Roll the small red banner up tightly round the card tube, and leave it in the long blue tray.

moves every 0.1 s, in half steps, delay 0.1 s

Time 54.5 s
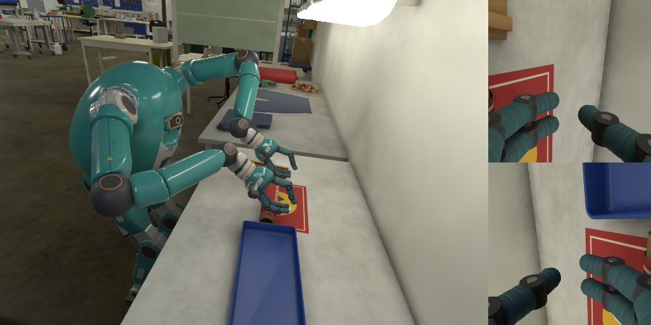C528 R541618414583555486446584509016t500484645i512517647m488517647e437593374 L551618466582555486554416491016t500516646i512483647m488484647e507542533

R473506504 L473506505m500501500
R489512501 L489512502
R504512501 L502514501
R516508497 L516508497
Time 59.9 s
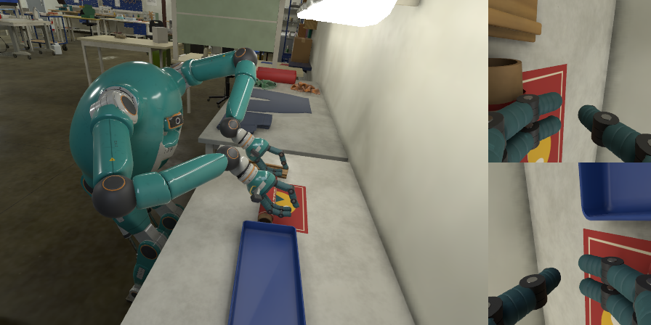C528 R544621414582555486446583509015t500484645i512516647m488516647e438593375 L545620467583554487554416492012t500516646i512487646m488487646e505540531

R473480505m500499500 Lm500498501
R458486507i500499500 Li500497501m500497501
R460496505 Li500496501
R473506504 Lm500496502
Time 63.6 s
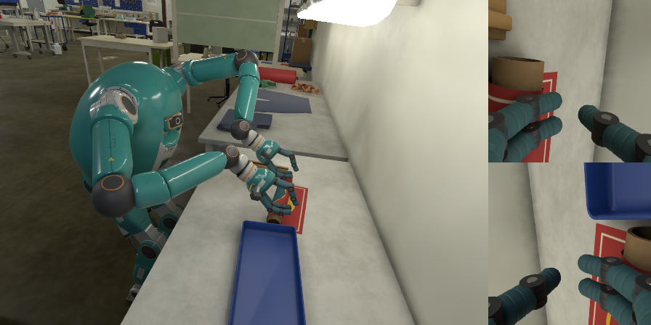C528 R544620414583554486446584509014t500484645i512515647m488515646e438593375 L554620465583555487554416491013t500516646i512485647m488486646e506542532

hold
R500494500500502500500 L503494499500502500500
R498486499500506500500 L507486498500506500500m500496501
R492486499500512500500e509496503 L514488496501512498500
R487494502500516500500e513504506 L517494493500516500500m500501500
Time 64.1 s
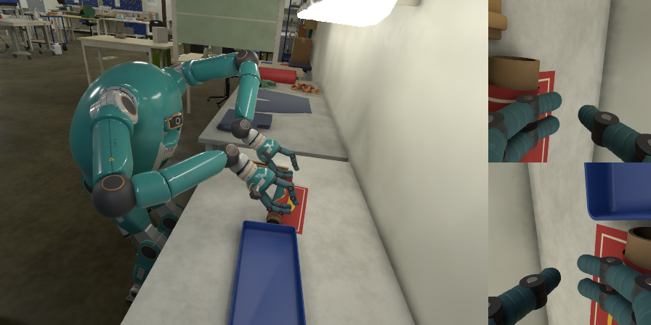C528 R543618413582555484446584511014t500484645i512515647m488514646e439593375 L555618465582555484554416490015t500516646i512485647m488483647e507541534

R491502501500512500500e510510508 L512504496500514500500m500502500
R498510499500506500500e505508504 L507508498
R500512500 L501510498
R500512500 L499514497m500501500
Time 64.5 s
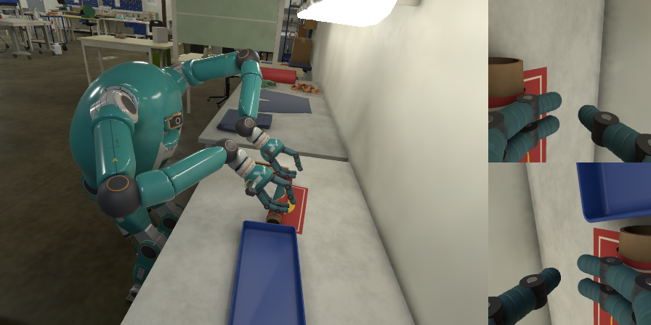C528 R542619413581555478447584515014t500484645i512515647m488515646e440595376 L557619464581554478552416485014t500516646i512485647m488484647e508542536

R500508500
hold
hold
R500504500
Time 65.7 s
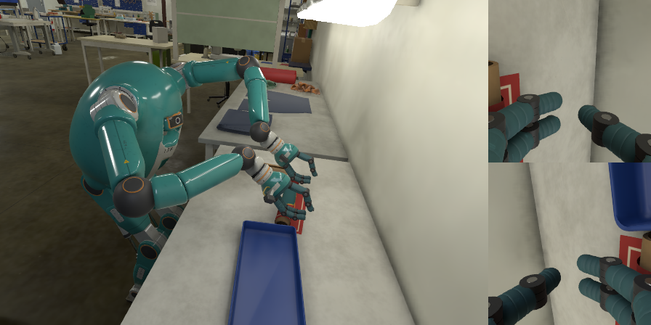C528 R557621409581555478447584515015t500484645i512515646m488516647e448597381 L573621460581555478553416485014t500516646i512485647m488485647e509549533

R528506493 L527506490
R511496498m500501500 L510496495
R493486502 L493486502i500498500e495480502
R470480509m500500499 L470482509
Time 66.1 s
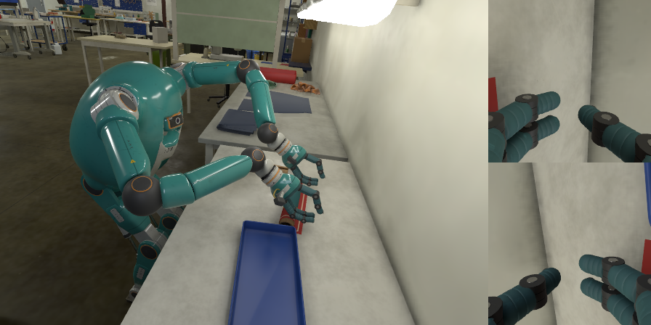C528 R560621408580555478447583515016t500484645i512517647m488517647e450597382 L576620459581555478553417485015t500516646i512483647m488484647e509551532

R453484513i500499500m500498499 L456484512i500501500m500501500
R456496512i500498500 L457496513m500502500
R470502507 L471502509i500502500
R486510504m500499500 L486510504i500502499
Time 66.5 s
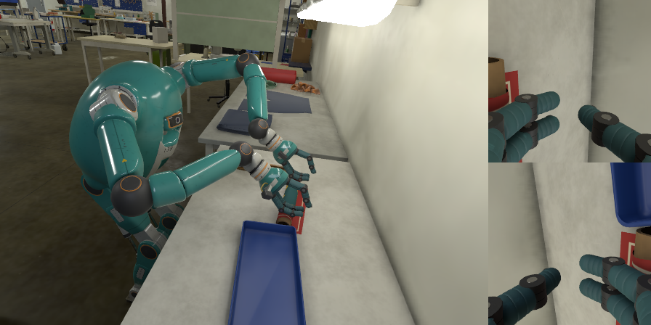C528 R552618411581555478447584515015t500484645i512516647m488516646e446596379 L567618461581554478552416485015t500516646i512484647m488484647e508545534

R497514501i500499500 L496512501
Re503500499
R500504500 L500504500
hold
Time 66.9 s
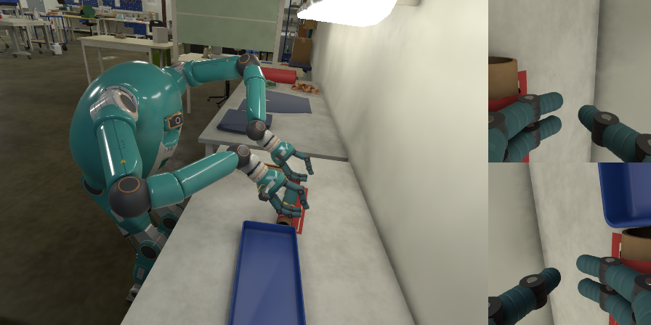C528 R550620411581555478447584515013t500484645i512514646m488514646e445596378 L566620461581554478552416485012t500516646i512487646m488486646e508546535

Li500498501
R504504499m500501501 L503502499i500497501m500498500
R512504496i500502501m500502501 L512504496
R525506494i500503501 L526506492m500498500e498508493
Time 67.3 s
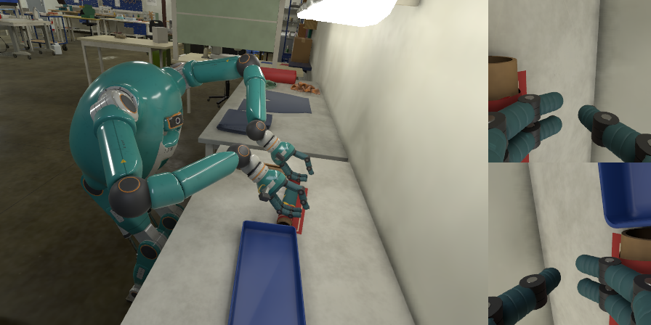C528 R551620411581555478447584515013t500484645i512514646m488514647e445596379 L567620461581554478552416485013t500516646i512486646m488486646e508546535

R542508489 L543508487e499518489
R554510485 L554510485i500497501e501528485
R558512484 L558510484m500498501e500532481
R554510485 L555510483m500497501
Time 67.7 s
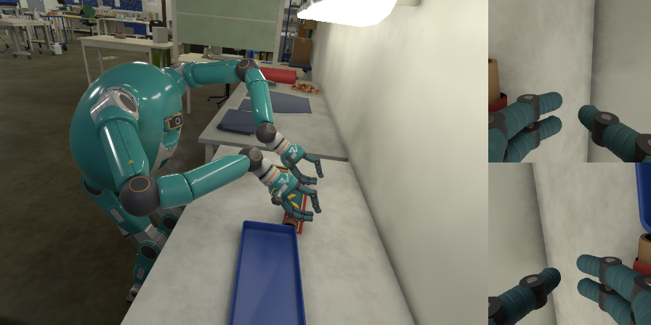C528 R562621408581555478447584515014t500484645i512515647m488515647e451597382 L578621458581555478553416485014t500516646i512485647m488485646e508551531

R542510489m500502500 L543510487i500498500
R526504492i500503500 L526504492
R509492499 L510492497
R490480503 L490480503m500501500
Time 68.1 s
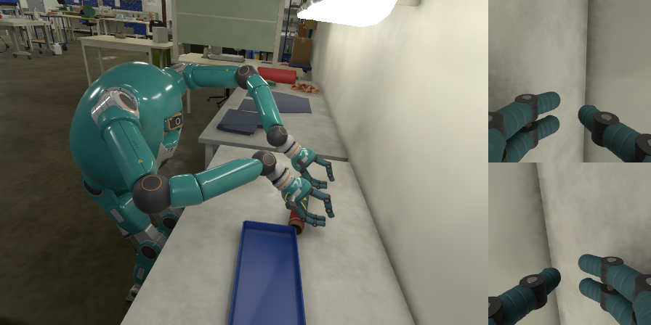C528 R568622406580555478447583515015t500484645i512516647m488516647e455598385 L584622457581555478553416485015t500516646i512483647m488484647e508555529

R465476509i500499500m500499500 L467476510498500499500i500501500
R449484512i500498500e471486479 L451484515i500502500
R454494512 L453494513
R468504508 L469502510
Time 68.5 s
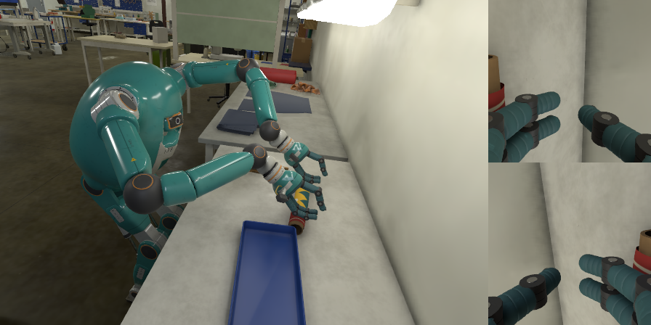C528 R560618408581554478448584515015t500484645i512516647m488515647e451596382 L576617459581554477552416486015t500516646i512484647m488485647e508549532

R485514506 L486514504
R497514501 L497512501
L500510500
hold
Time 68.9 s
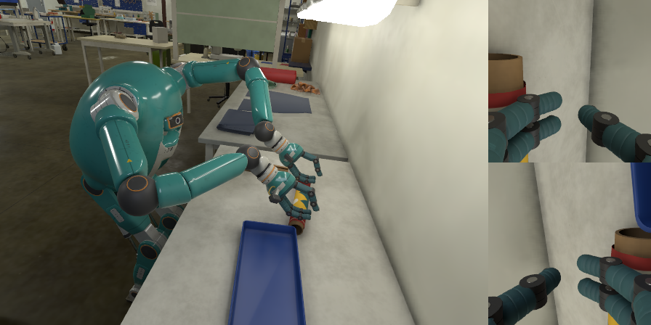C528 R557620409581554478448584515014t500484645i512514647m488514647e449596381 L573619459581554478552416486013t500516646i512486647m488486647e509548533

Ri500501500 Li500499500m500499500
hold
R504504499m500502500 L504502499i500498500m500498500
R516504495i500502500 L514504496
R532504492 L530506491i500497500e498514487
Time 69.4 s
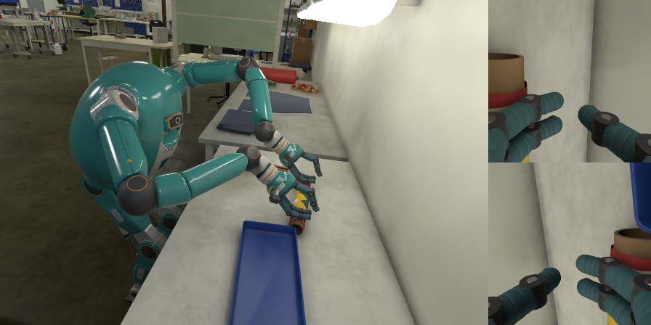C528 R558620409581555478447584515013t500484645i512514646m488513646e449596381 L574619459581554478552416486013t500516646i512486646m488486646e509549533

R551508486i500503501m500503501 L549508485m500497500e497526478
R565510482 L564510480m500497501e496540475
R570510482i500503501 L570510480i500497501
R565510482m500502500 L566512480i500497501
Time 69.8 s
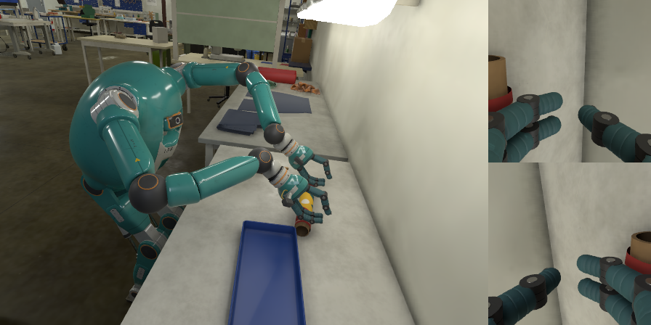C528 R568621406581555478447584515014t500484645i512515647m488515647e455597385 L584620457581555478553416486014t500516646i512486646m488485646e508554529

R549510487 L549512485
R530506491 L531506490
R512494496 L513494494
R500480500499500497500i500501500 L501480498i500501500m500501500
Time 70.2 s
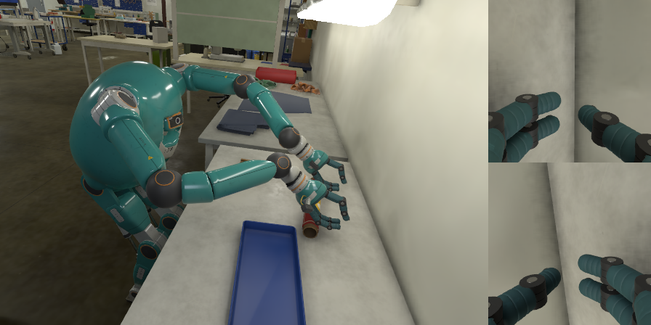C528 R579622403580555478447583515015t500484645i512516647m488516647e462596390 L595622454580555478553417485015t500516646i512483647m488484647e507564524

R497484501i500499500m500499500
L498496499
hold
Rm500499500
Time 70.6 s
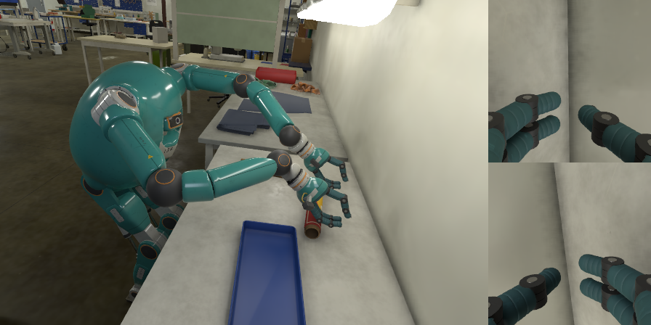C528 R578619403581554478448584515015t500484645i512516647m488516647e462596390 L594619454581555478553416485014t500516646i512485647m488485647e507563524

hold
hold
R496496501502500507500t500494500i500506500m500506500 L496492507501500503500
R490490503505502516500t500486500i500514500m500514500 L491482514502500507500
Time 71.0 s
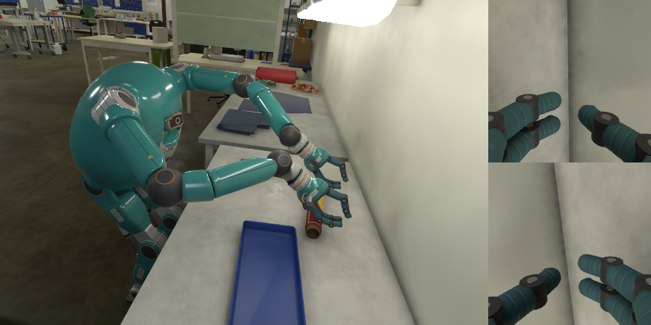C528 R579619403581554478448584515015t500484645i512515647m488515647e462596390 L594619454581554478553416485014t500516646i512485647m488485647e507563524

R485484507507502523500t500479500i500521500m500522500 L487472521504500512500
R483484513509500530500t500475500i500525500m500525500 L478472526505500516500
R486490523510500533500 L475470529504500518500
R489498537509500535500 L471474534506500519500
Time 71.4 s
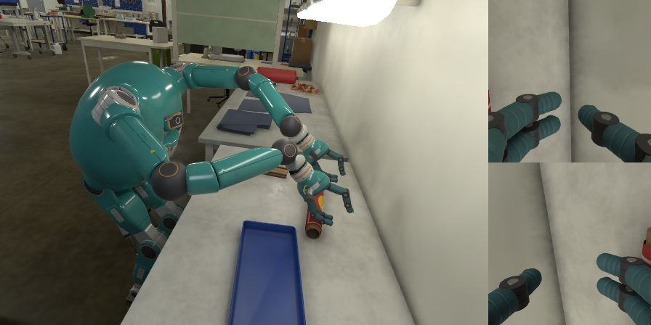C528 R575617405568570481432571520063t500459646i512539647m488539647e467589392 L590613459575563479561422483014t500516646i512485647m488485647e509553532

R492504548509500535500 L465482541506500519500
R492506552509502535500m500502500 L460488548505500521500
R494510555509502535500 L460494550505500521500
R496510556510502533500 L460494548506500519500e501466547
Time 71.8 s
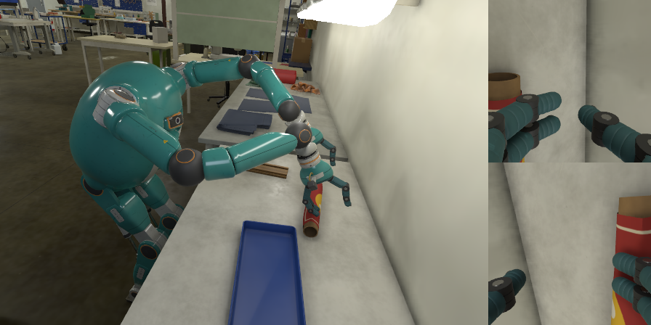C528 R573618414550585486418552524075t500453646i512545647m488545647e475585399 L583610467566573482570431481014t500516646i512485647m488485647e510546540

R496510554510502533500 L460496548506500519500e498466542
R495510551510500533500 L462496544506500519500e499474540
R496508549509500530500m500502500 L468496538505500516500
R498510544507500528500m500501500 L472500531504500514500
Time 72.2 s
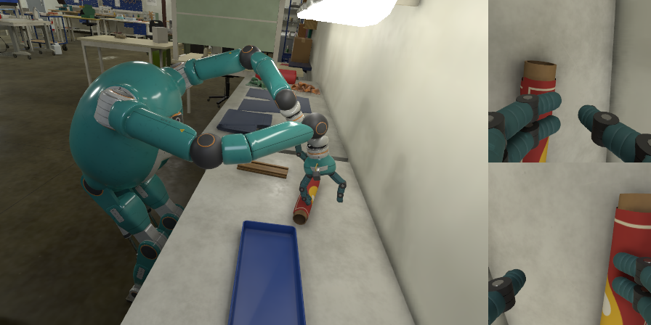C528 R571620426527596492408528527075t500453646i512545647m488545647e485579414 L574609477555582485579443478014t500516646i512485647m488485647e510539550

R497508533505502521500 L481500523503500510500
R497504520504502512500m500501500 L488498515502500507500
L492498506
R500500500
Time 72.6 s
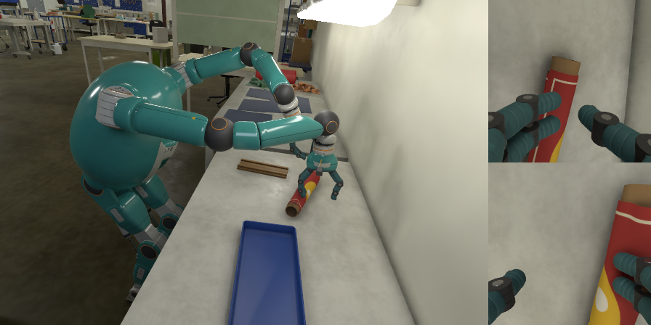C528 R570622434511599497405511529076t500453646i512545647m488546647e490574427 L569609482549586486583450477014t500516646i512485647m488485647e511537555

L500500500
hold
hold
hold
R500490500 L495498515
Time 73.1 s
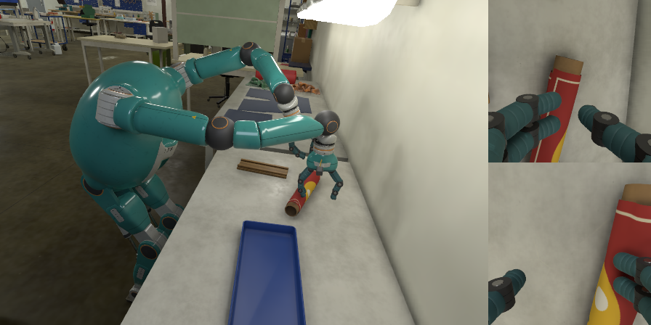C528 R570622434510599497405511529076t500453646i512545647m488546647e490574428 L569609482548587486583450477014t500516646i512485647m488485647e510537555

R499480502 L488494530
R497482516499504502500 L482488547
R493492532501510503500 L475488561
R489498549501516504500 L471486571
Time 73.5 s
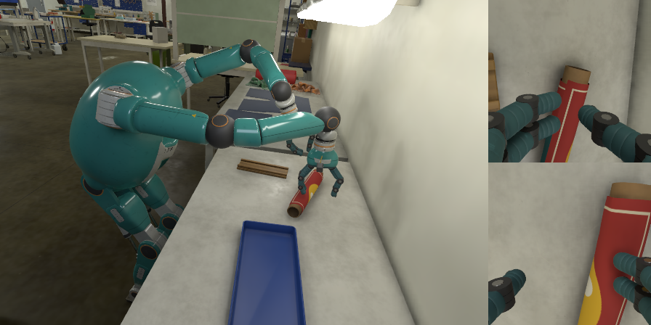C528 R570619436510599497405510531076t500453646i512545647m488546647e491573429 L566607490548586486583450477014t500516646i512485647m488485647e509533565

R485500561501518504500 L471484572
R485504561501518503500 L473484567
R486512552503516503500 L476486557e479482554
R490514541503512503500 L483492543
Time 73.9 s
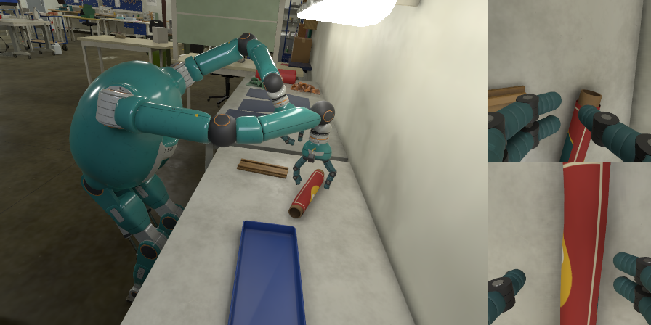C528 R567619447507600497410508542076t500453646i512545647m488546647e492574432 L560604504548586486583450477014t500516646i512485647m488485647e506530577

R495514528501508503500 L488494528
R497510516 L494496513
hold
hold
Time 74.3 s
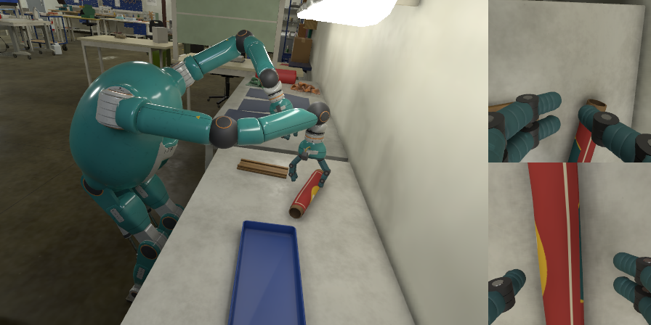C528 R565622454505600497412506548076t500453646i512545647m488546647e492576434 L557603510548587486583450477014t500516646i512485647m488485647e504528584

hold
R512512496t500504500i500496500m500496500
R523526493t500505500m500495500
R518538496i500495500m500495500
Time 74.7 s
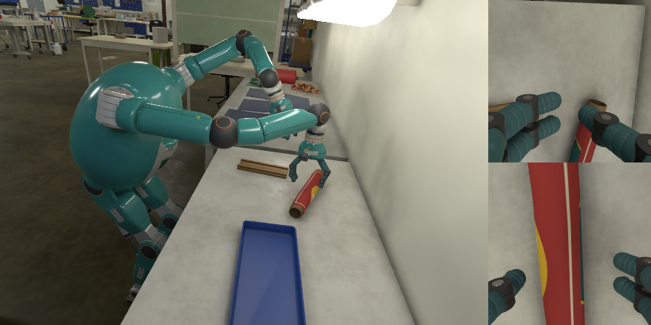C528 R567624453505600498412505548072t500455646i512544647m488545647e493575438 L557603510548587486583450477014t500516646i512485647m488485647e504528584

R508544496t500504500i500495500m500495500
R501544496t500504500i500495500m500495500
R501534498t500505500i500495500m500495500
R501518503t500505500i500495500m500495500
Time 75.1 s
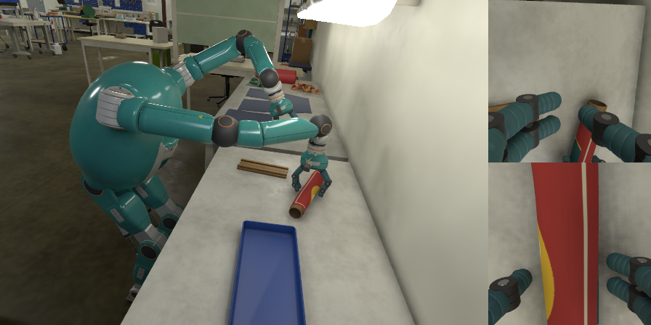C528 R569632453505600498412505548063t500459646i512539647m488539647e493578440 L557603510548587486583450477014t500516646i512485647m488485647e504528584

Rt500505500i500495500m500495500
Rt500505500i500495500m500495500
Rt500505500i500495500m500495500
Rt500505500i500495500m500495500
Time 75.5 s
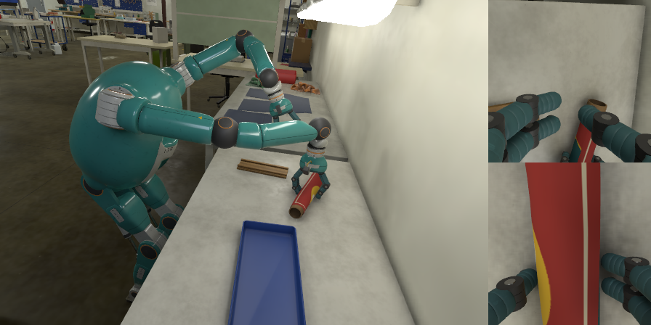C528 R569634453505600498412505548051t500466646i512534647m488534647e493579440 L557603510548587486583450477014t500516646i512485647m488485647e504528584

Rt500505500i500495500m500495500
Rt500505500i500495500m500495500 L502500501
Rt500505500i500495500m500495500
Rt500506500i500495500m500495500
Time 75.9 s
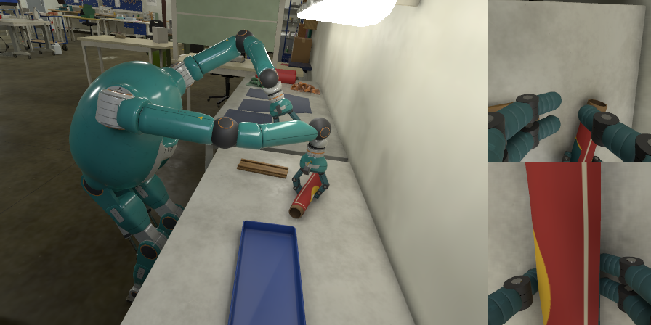C528 R569634453505600498412505548042t500471646i512530647m488530647e493579440 L557603510548587486583450477014t500516646i512485647m488485647e504528584

R501502498t500506500i500495500m500495500
R501494498t500502500i500494500m500495500
R501484498t500501499m500494500
R500470500i500493499m500494499
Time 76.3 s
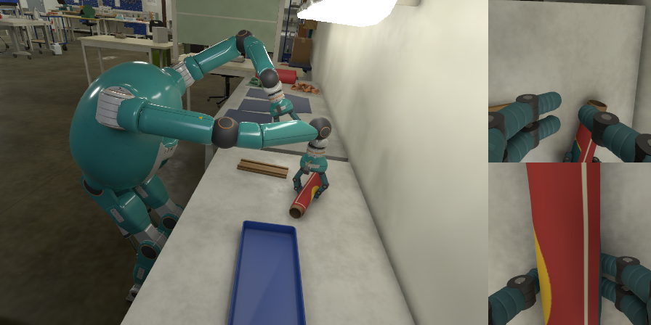C528 R569632453505600498412505548039t500471647i512527647m488527647e493578440 L557603510548587486583450477014t500516646i512485647m488485647e504528584

R499458502i500493499m500493499
R500460500t500502499i500493499m500493499
R500470500i500493499
R500484500t500502499i500493499m500494499
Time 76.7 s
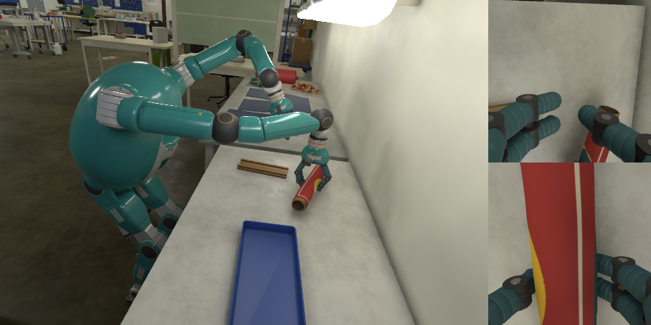C528 R569625453505600498412506548039t500468646i512524647m488524647e493575440 L557603510548587486583450477014t500516646i512485647m488485647e504528584

Rt500502499i500493499m500494499
Rt500502499m500494499
Rt500502499i500493499m500494499
Rt500501499i500493499
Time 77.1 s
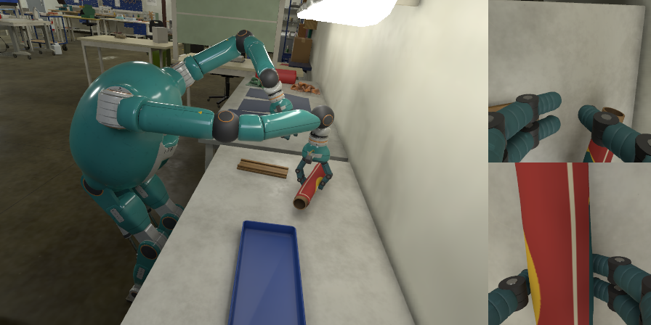C528 R569624453505600498412506548039t500465646i512521647m488522647e493574440 L557603510548587486583450477014t500516646i512485647m488485647e504528584

Rm500494500
Rt500501500i500493500
Rt500501500m500494500
Rt500501500i500492499m500493499
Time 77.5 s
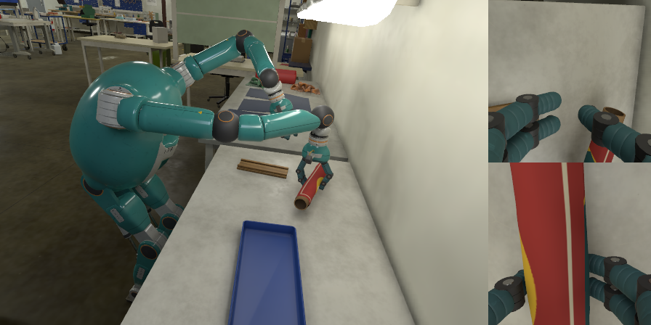C528 R569624453505600498412505548039t500462646i512518648m488519648e493574440 L557603510548587486583450477014t500516646i512485647m488485647e504528584

Rt500501500i500491499m500492499
Rt500501500i500491499m500492499
R498486495t500500499i500491498m500492499
R495464490t500500499i500490498m500492499
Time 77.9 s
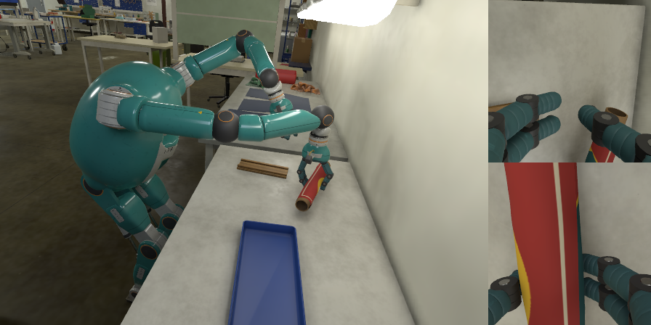C528 R569624453505600498412505548039t500458646i512514649m488514648e493574440 L557603510548587486583450477014t500516646i512485647m488485647e504528584

R490444475t500500499i500495498m500492499
R482434460500498500500t500501500m500492499
R473450438500494500500t500501500m500491498
R463476417500490500500t500501500m500491498
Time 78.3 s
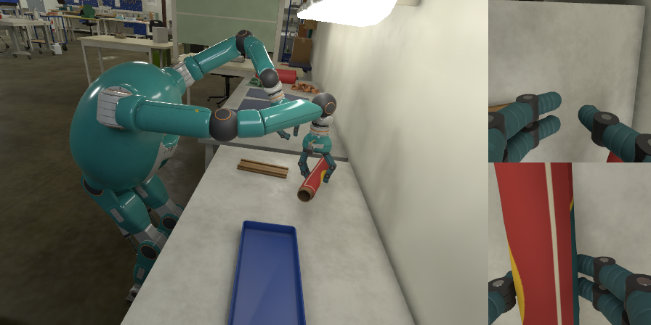C528 R566611446505600498412506547039t500453645i512510648m488510649e492570433 L557603510548587486583450477014t500516646i512485647m488485647e504528584

R457496405501488503500t500505500i500495498m500493497
R457500403501488503500t500513500i500491497m500489495
R457502405500488500500t500520498i500487494m500485492e455506415
R457502405500486500500t500521498i500487494e450494417
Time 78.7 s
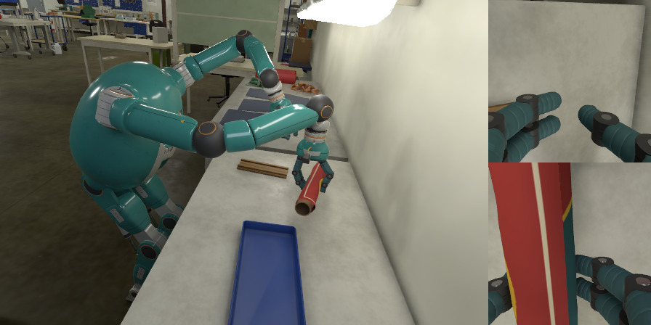C528 R556610425505600498408505539039t500453645i512509647m488508648e485573413 L557603510548587486583450477014t500516646i512485647m488485647e504528584

R457502405499488502500m500484492e449490427
R457504405501488503500e450494436
R459500405502488501500
R457500405500488500500
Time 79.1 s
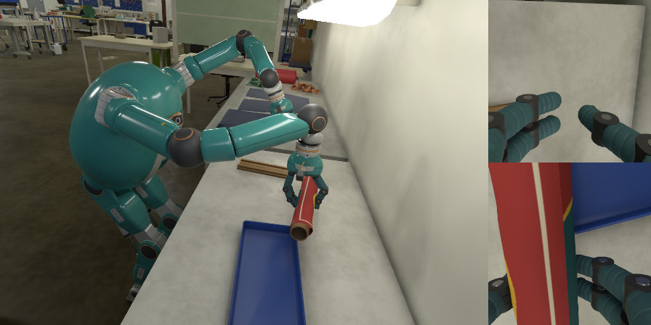C528 R547611404505600499405505529038t500453645i512509647m488508648e474572396 L557603510548587486583450477014t500516646i512485647m488485647e504528584

R457500405500488500500
R457500403500488500500
R457502403500488500500
R457502405500488500500
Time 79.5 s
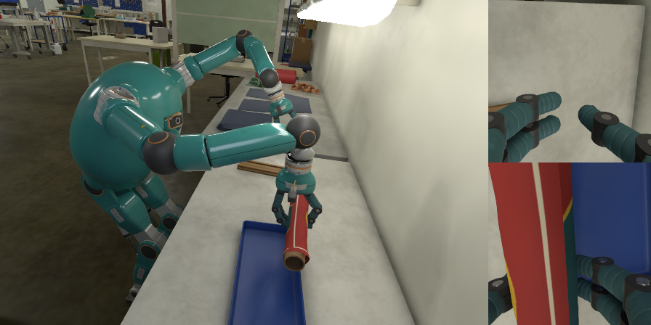C528 R537611383505600499402505520038t500453645i512509647m488508648e463571386 L557603510548587486583450477014t500516646i512485647m488485647e504528584

R457500405500488500500
R458500407500488500500
R468510428498490499500
R481526457
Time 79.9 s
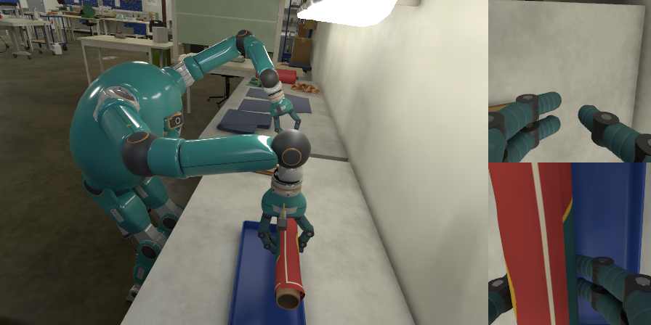C528 R528611362506600500401506512038t500453645i512509647m488508648e455569380 L557603510548587486583450477014t500516646i512485647m488485647e504528584

R491524482499498502500
R498510493
hold
hold
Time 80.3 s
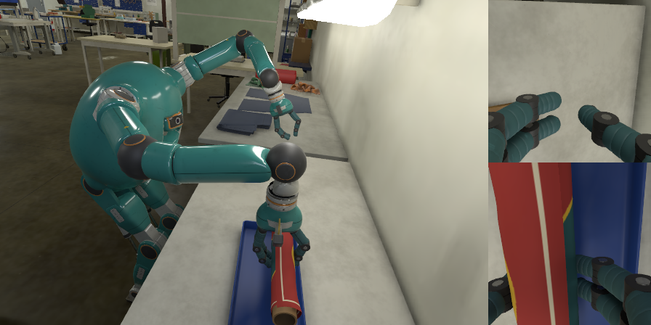C528 R526615358505600500401505510038t500453645i512509647m488508648e453570379 L557603510548587486583450477014t500516646i512485647m488485647e504528584

R499500502
hold
hold
hold
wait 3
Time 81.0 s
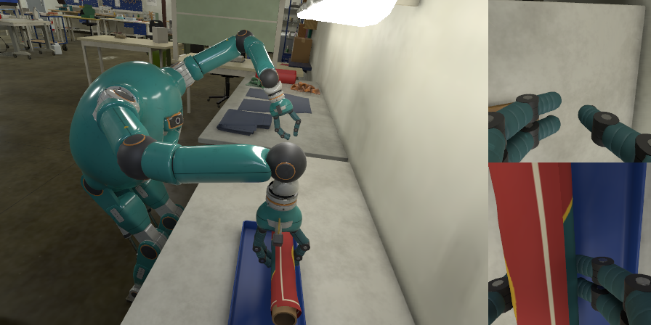C528 R526615359505600499401505510038t500453645i512509647m488508648e453570379 L557603510548587486583450477014t500516646i512485647m488485647e504528584

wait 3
R491516501
R483536500
R479552499501500498500
R482558502
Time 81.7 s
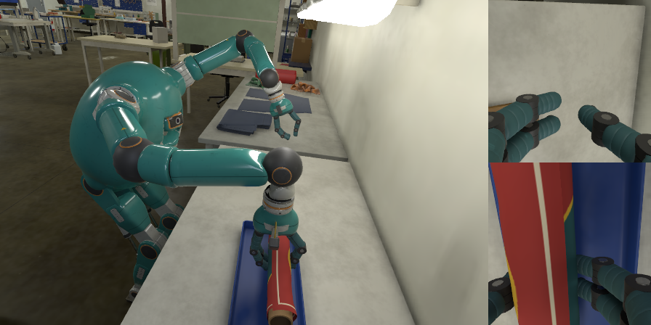C528 R524619359505600499401505510038t500453645i512509647m488509648e450572377 L557603510548587486583450477014t500516646i512485647m488485647e504528584

R489554501
R497544501
R501532503
R500520500
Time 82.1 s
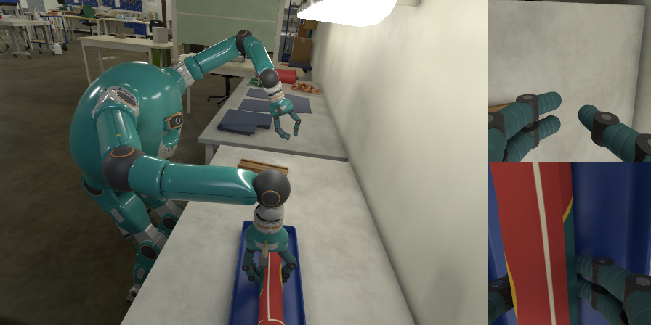C528 R522631359506600500401506510038t500453645i512509647m488509648e446576375 L557603510548587486583450477014t500516646i512485647m488485647e504528584

R499510497
hold
hold
R500506500
